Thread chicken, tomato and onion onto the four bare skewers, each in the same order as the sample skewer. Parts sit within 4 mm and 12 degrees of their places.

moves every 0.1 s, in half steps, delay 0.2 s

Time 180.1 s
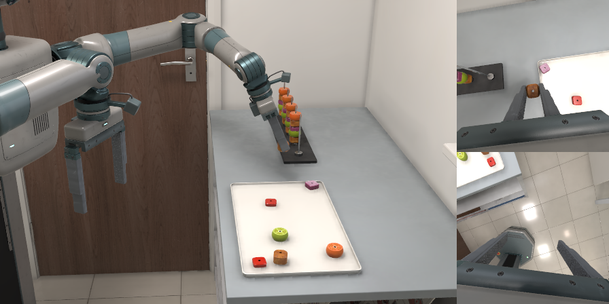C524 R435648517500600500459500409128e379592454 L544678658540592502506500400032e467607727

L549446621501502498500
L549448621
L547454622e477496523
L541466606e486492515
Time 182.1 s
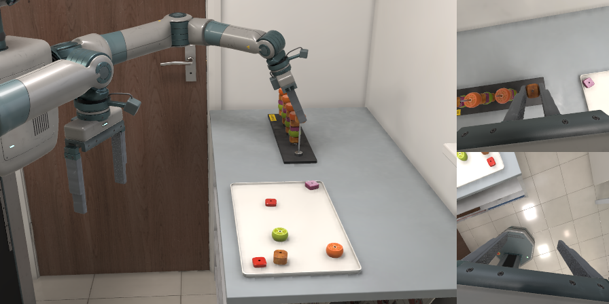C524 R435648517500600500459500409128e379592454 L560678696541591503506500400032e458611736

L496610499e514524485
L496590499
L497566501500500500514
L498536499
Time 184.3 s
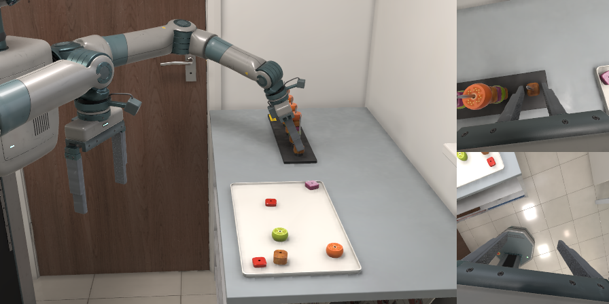C524 R435648518500600500459500409128e379592454 L558694695541591502506500400046e458615736

L451420400e515476484
L457448373500500500500e536474464
L465470357e554474444
L471486351e561476433
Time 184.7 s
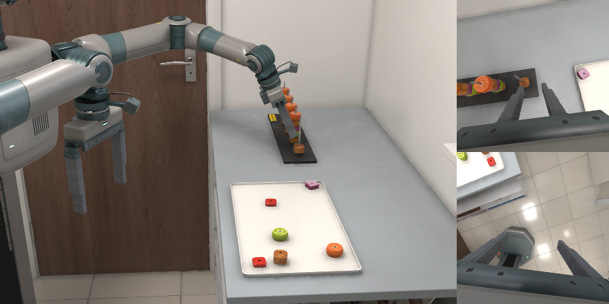C524 R435648517500600500459500409128e379592454 L550681683541591502506500400046e458611736

L472496350
L475502349
L476504348500500500511
L478508349
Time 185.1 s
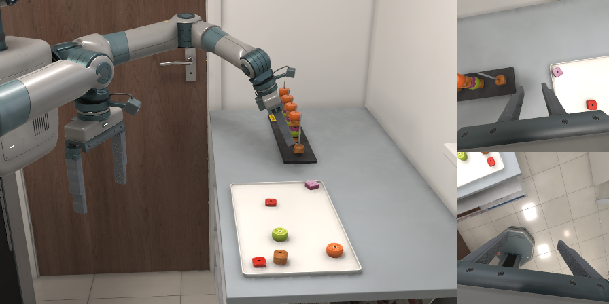C524 R435648517500600500459500409128e379592454 L547680660541591503506500400046e468608726

L478512349e568490389
L478514349e564492384
L478514349e560494379
L478516349e555502376
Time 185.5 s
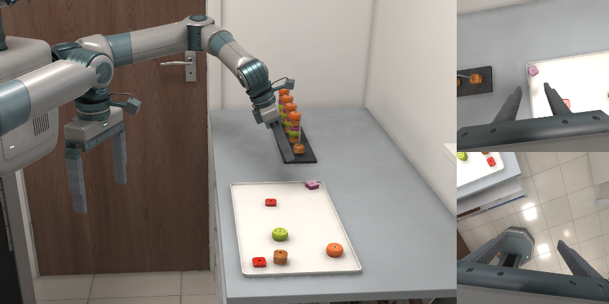C524 R435648517500600500459500409128e379592454 L544682636541591503506500400057e478606710

L478516349e551504368
L478518349e544504368
L475520349
L474522351
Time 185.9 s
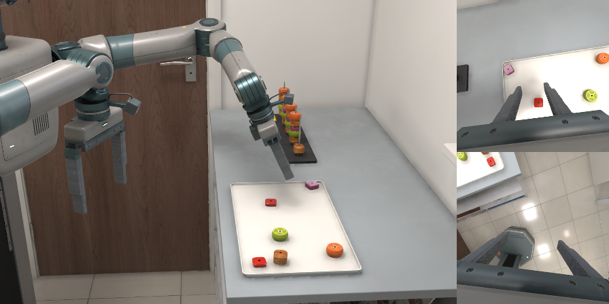C524 R435648517500600500459500409128e379592454 L541684616541591503506500400057e485606695

L474526351
L474532354
L473538360e510526361
L475538381
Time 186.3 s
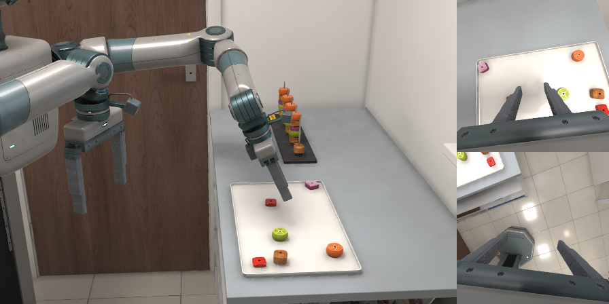C524 R435648517500600500459500409128e379592454 L538689590541591503506501400057e491609669

L480536407
L487524443
L492514473
hold
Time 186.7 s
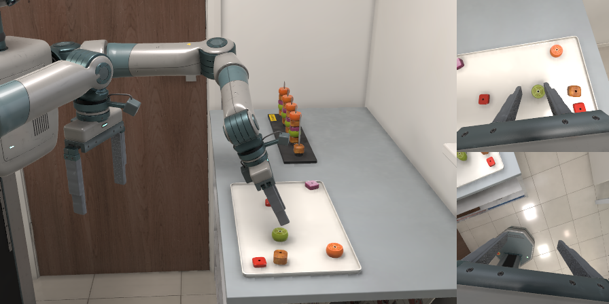C524 R435648517500600500459500409128e379592454 L535695573541591503506501400057e492612653

hold
hold
hold
hold
hold
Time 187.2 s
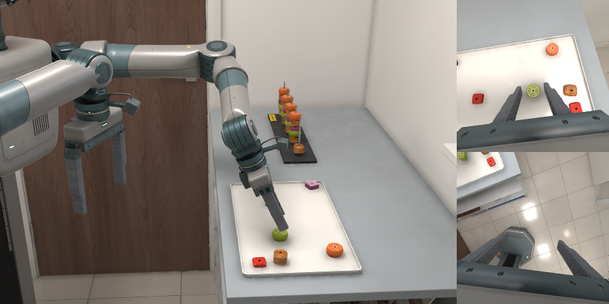C524 R435648517500600500459500409128e379592454 L534696572541591503506500400057e492613651

L499498504
hold
L499500504
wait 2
L501524503
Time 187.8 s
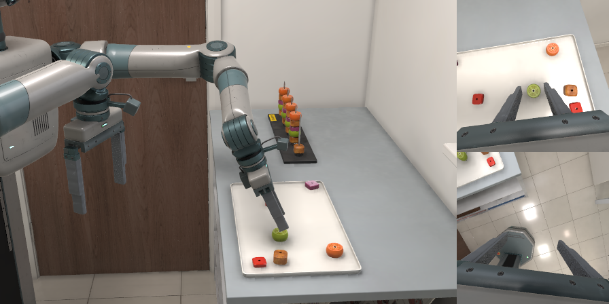C524 R435648517500600500459500409128e379592454 L534696572541591503506500400057e492613652

L501548503500500500497
L501560503
L499550502500500500497
L499530502
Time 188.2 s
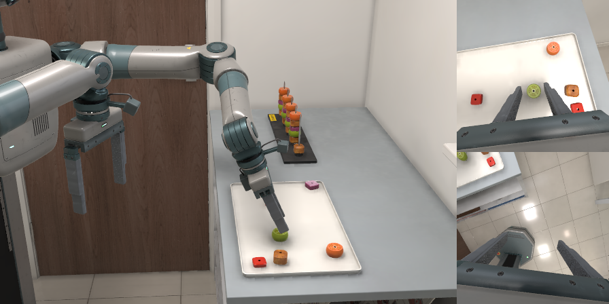C524 R435648517500600500459500409128e379592454 L535700572541591503506500400054e492616651

L497514501498500499497
hold
L498500503500500500497
hold
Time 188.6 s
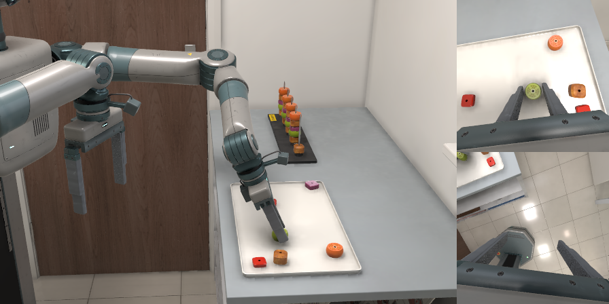C524 R435648517500600500459500409128e379592454 L535705572541591503506500400048e492619651

L499498502500500500497
hold
L499498502500500500497
hold
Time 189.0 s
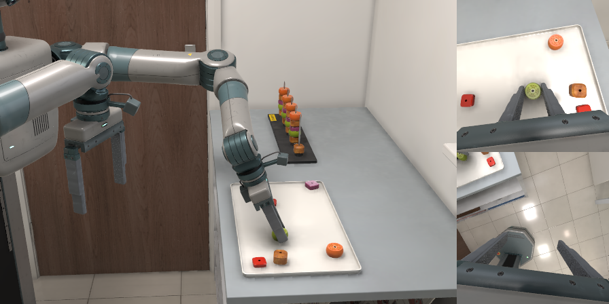C524 R435648517500600500459500409128e379592454 L535706572541591503506500400042e492619651

hold
hold
L499472502
L500448507500500500497
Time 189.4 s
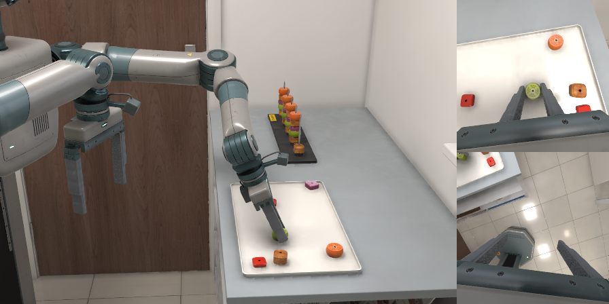C524 R435648517500600500459500409128e379592454 L535706572541591503506500400040e492619651

L505420532498500499496e501450539
L511412567
L519416599
L523428621
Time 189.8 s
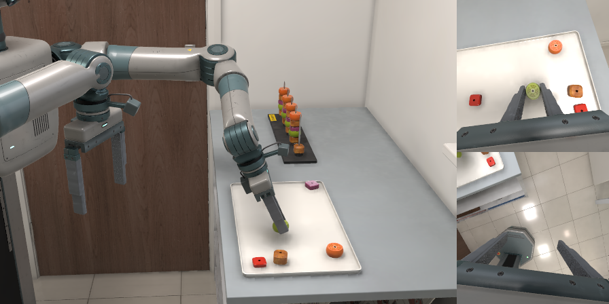C524 R435648517500600500459500409128e379592454 L535698574541591502506500400038e492616653

L526442632
L527452637
L527456640e477478622
L526460642502500501500
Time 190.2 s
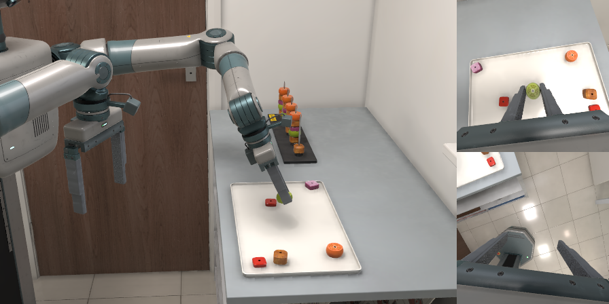C524 R435648517500600500459500409128e379592454 L539686595541591502506499400037e490608675

L526460642
L526462642
L528464643
L528462643e455494605
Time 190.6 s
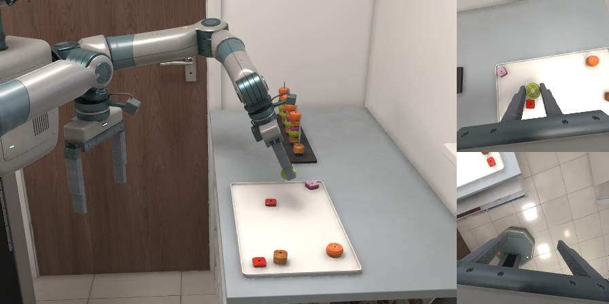C524 R435648517500600500459500409128e379592454 L544681617541591502506500400037e485605694

L528462643e452492598
L526464642
L526464642
L526464642
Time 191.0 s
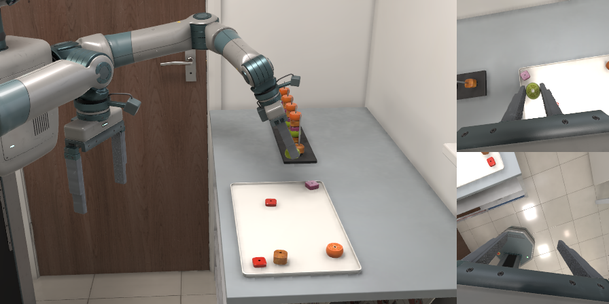C524 R435648517500600500459500409128e379592454 L548675639541591502506500400037e477604711

L528464643
L528466643
L528468643e452504562
L526468642
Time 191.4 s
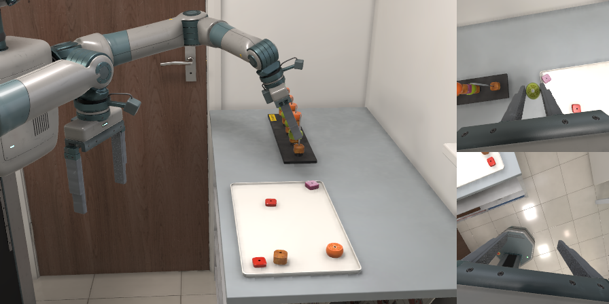C524 R435648517500600500459500409128e379592454 L553670661540591502506500400037e469605724

L526470642
L526474639
L523484621
L517492598
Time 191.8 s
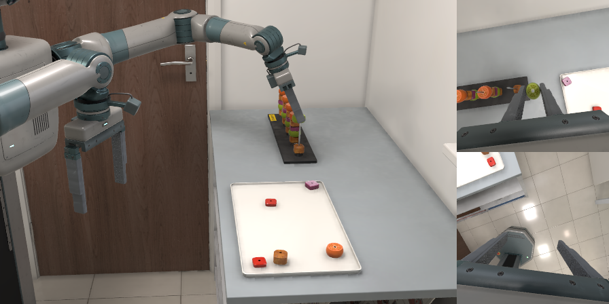C524 R435648517500600500459500409128e379592454 L557666683540591502506500400037e461606733

L510496562
L505496532
hold
hold
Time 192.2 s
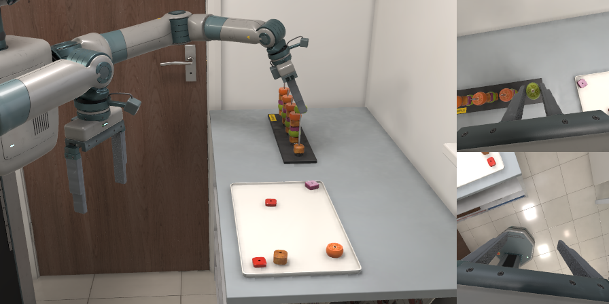C524 R435648518500600500459500409128e379592454 L560665696540591502506500400037e458608736

hold
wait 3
L495496497
hold
hold
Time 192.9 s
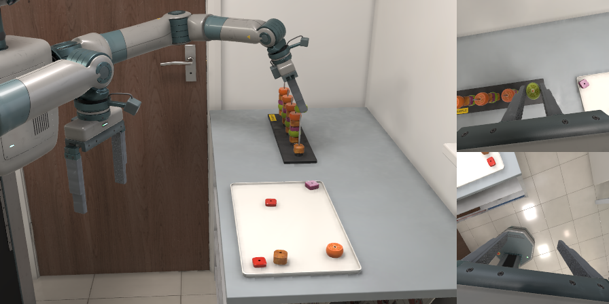C524 R435648517500600500459500409128e379592454 L560665697541591502506500400037e458608736

L497496498
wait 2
L497504498
L497512498
L497522498
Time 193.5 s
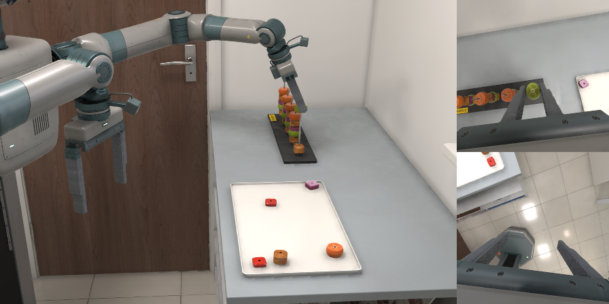C524 R435648517500600500459500409128e379592454 L560665696541591502506500400037e458608736

L498536499
L498564499
L498594499e505520496
L496618499e510522492
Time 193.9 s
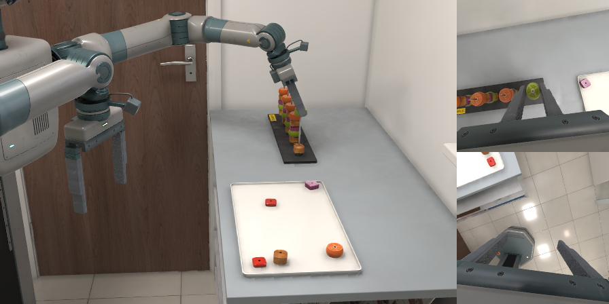C524 R435648517500600500459500409128e379592454 L560671696541591503506500400037e458609736

L496624499
L497604498
L496574499500500500519
L497538498
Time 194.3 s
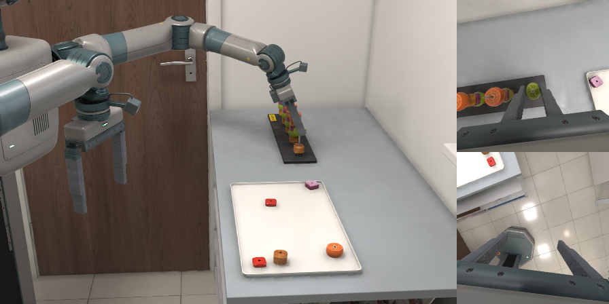C524 R435648517500600500459500409128e379592454 L560689696540591503506500400037e459613735

L496516499
hold
hold
hold
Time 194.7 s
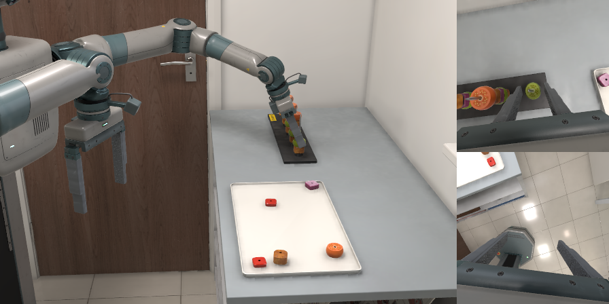C524 R435648517500600500459500409128e379592454 L560694696540591503506500400056e460614735

hold
L489472498
L479446496
L461416484
L445404466498502499500
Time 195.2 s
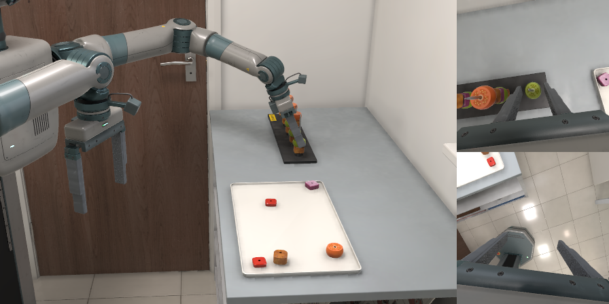C524 R435648517500600500459500409128e379592454 L559692696540591503506500400056e459614736

L447422434500504500500
L459450406500508500500
L479478397500520500500
L492496406500534500500e528488473
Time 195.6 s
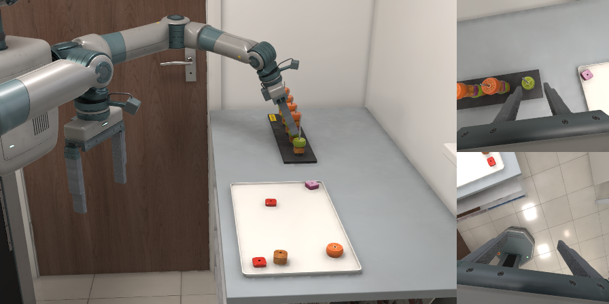C524 R435648518500600500459500409128e379592454 L552680688541591502504500400056e456612738

L501506419500544500500
L504508428500548500500
L507512431500550500500
L511514433500550500485
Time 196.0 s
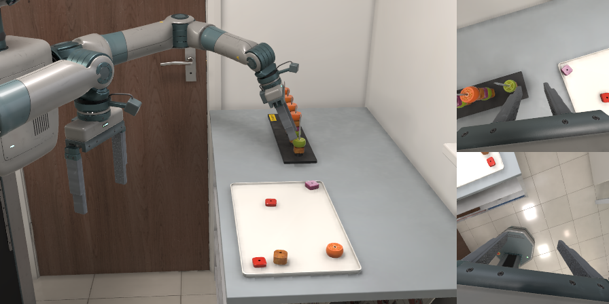C524 R435648517500600500459500409128e379592454 L551680676541591495488500401056e459611735

L513514432500552500500
L515514431498552499500
L515516433498550499500
L519516436498550499500
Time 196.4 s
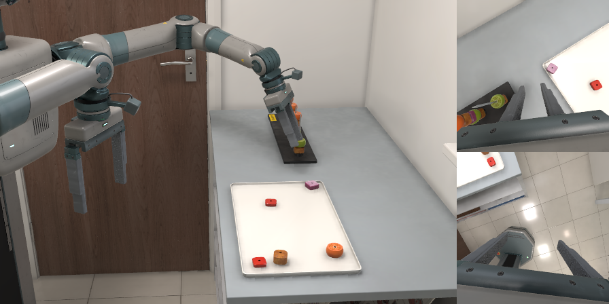C524 R435648517500600500459500409128e379592454 L554683664537591483458500409041e464611730

L520518437500550500500
L522520438500550500500
L522522438500550500500
L522526441498550499500e541516441
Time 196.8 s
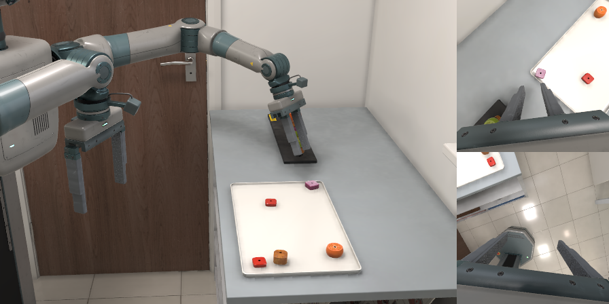C524 R435648517500600500459500409128e379592454 L557686654531592474435500424041e470612724

L523528443498550499500e542516437
L521532449498550499500
L517534456501542498500
L513534466501530498500
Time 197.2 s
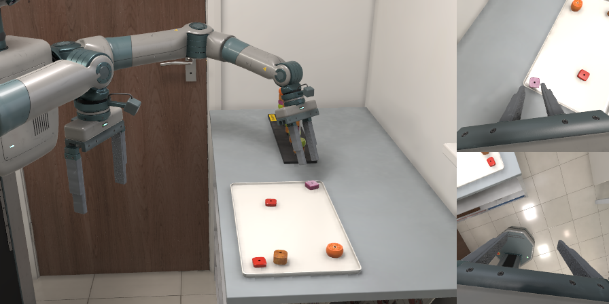C524 R435648517500600500459500409128e379592454 L561691645522591466417499444041e476615715

L507524476501518498500
hold
L499504494
hold
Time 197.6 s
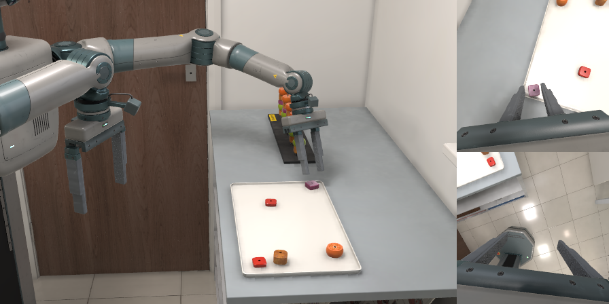C524 R435648517500600500459500409128e379592454 L563696641518592464410500456041e479618709

hold
hold
L497522498500496500500
L497544498500492500500
L497554498
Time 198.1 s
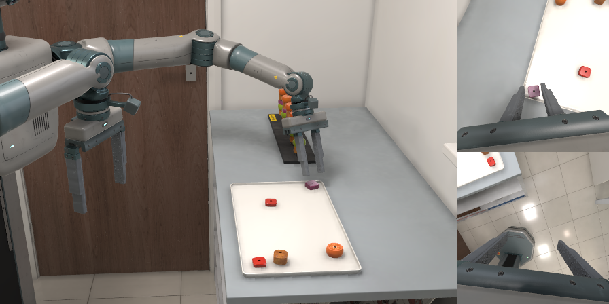C524 R435648517500600500459500409128e379592454 L563696641518591464410500456041e479618709

L498546499
L497528501
hold
hold
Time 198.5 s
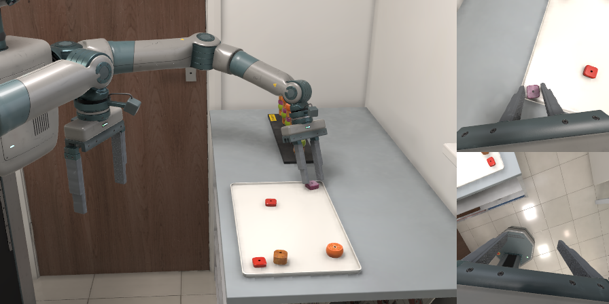C524 R435648517500600500459500409128e379592454 L563704640519592464412500453041e480622708

L496500499500500500497
hold
L498498499500500500497
hold
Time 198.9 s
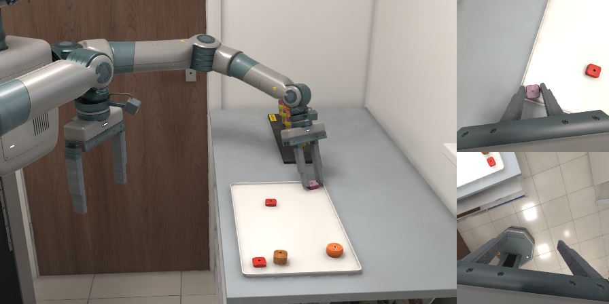C524 R435648517500600500459500409128e379592454 L563705641519591464412500453038e480622708

L498496499500500500497
hold
hold
hold
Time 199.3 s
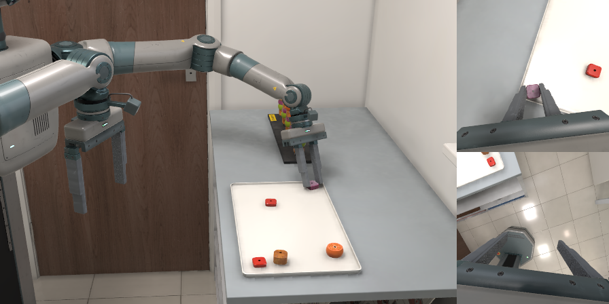C524 R435648517500600500459500409128e379592454 L563705640519591464412500453034e480622708

L497472501
L497448505500498500500
L496424521500486500500
L496416543500474500500
L494420560500462500500
